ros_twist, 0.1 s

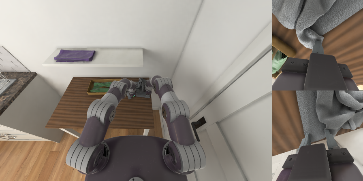R 621 -113 24, 26 2 -97, 97 0 26, 53. L 589 51 18, 19 8 -98, -84 -51 -21, 0. Base. Head 0 52. Camera 19 -1 846, 61 0 -79, 0 -100 0

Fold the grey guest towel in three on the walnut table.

right_twist: {linear: {x: -0.066, y: 0.009, z: -0.001}, angular: {x: 0.02, y: 0.02, z: 0.00}}
right_gripper: {position: 0.053}
left_twist: {linear: {x: -0.054, y: 0.050, z: -0.002}, angular: {x: 0.03, y: 0.03, z: -0.41}}
left_gripper: {position: 0.000}
cmd_vel: {linear: {x: 0.000, y: 0.000}, angular: {z: 0.00}}
head: {pan: 0.00, tilt: 0.00}
